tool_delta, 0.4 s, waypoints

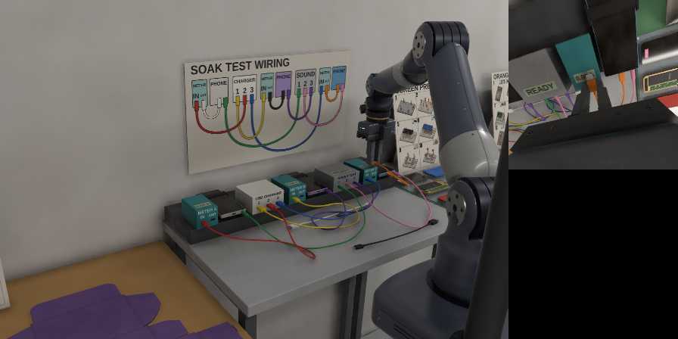R 363 477 1358, 0 100 0, 84 0 54, 16. Base. Camera 591, 0 35 94, 100 -1 0

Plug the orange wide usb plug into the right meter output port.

R505501513501500500497 B500500500
